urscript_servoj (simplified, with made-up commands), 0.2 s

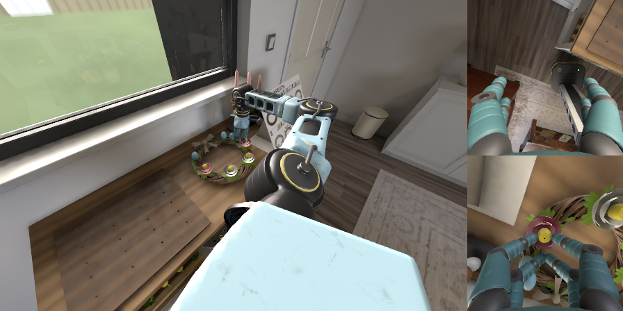R joints 110 106 -115 80 -94 83 57, 290 -657 85, 0 0 -100, -15 99 0, 20, tips 19 -19 130, 19 17 130, -19 7 131, -19 -6 131. L joints 115 81 -90 126 -71 108 -42, 345 306 282, 0 0 -100, 0 -100 0, 112, tips 19 66 131, 19 -66 131, -19 -66 131, -19 66 131. Torso joints 704. Base. Head -67 45. Camera 83 -75 586, 27 -65 -71, -92 -39 0
right: servoj([1.9278, 1.8523, -2.0151, 1.3971, -1.6487, 1.4551, 0.9895])
right: rq_move(210)
right: set_thumb([0.019, -0.019, 0.130])
right: set_index([0.019, 0.017, 0.130])
right: set_middle([-0.019, 0.007, 0.131])
right: set_ring([-0.019, -0.006, 0.131])
left: servoj([2.0107, 1.4157, -1.5643, 2.2074, -1.2426, 1.8804, -0.7267])
left: rq_move(0)
left: set_thumb([0.019, 0.066, 0.131])
left: set_index([0.019, -0.066, 0.131])
left: set_middle([-0.019, -0.066, 0.131])
left: set_ring([-0.019, 0.066, 0.131])
set_torso([0.704])
set_base([0.000, 0.000, 0.0000])
set_head([-1.1685, 0.7898])

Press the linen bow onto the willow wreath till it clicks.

right: servoj([1.9568, 1.8573, -2.0338, 1.4033, -1.6604, 1.4641, 0.9069])
right: rq_move(217)
right: set_thumb([0.019, -0.017, 0.130])
right: set_index([0.019, 0.016, 0.129])
right: set_middle([-0.019, 0.000, 0.128])
right: set_ring([-0.019, 0.001, 0.128])
left: servoj([2.0114, 1.4140, -1.5638, 2.2064, -1.2417, 1.8813, -0.7258])
set_base([0.000, 0.000, 0.0001])
